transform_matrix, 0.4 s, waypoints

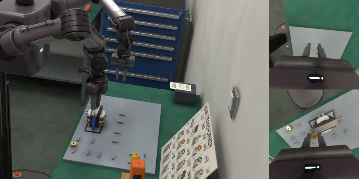R 383 -47 138, 0 0 -100, 34 94 -1, 25. L 451 247 147, 0 0 -100, 100 1 0, 24. Base. Camera 618 -1462 975, -5 89 -46, 99 11 12
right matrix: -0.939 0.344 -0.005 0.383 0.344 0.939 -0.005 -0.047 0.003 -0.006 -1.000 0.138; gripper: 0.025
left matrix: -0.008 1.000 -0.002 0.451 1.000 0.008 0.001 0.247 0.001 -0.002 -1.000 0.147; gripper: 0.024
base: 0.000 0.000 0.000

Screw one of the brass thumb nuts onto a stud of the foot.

right matrix: -0.940 0.342 -0.006 0.382 0.342 0.940 0.002 -0.047 0.006 0.000 -1.000 0.135; gripper: 0.016
left matrix: -0.007 1.000 -0.002 0.451 1.000 0.007 0.002 0.247 0.002 -0.002 -1.000 0.147
